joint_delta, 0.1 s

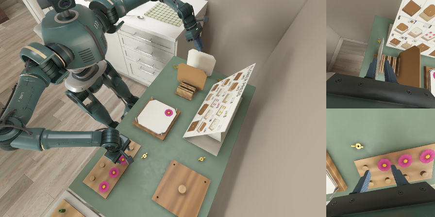R joints 100 61 -115 96 -86 74 -143, 466 -344 911, 0 0 -100, -4 -100 0, 58. L joints 101 68 -97 102 76 -63 34, 560 352 1050, 57 -4 -82, -6 -100 0, 21. Torso joints 405. Base. Camera 739 -449 1680, -25 46 -85, 89 46 -1

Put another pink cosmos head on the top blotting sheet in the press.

R487512495495491488486500
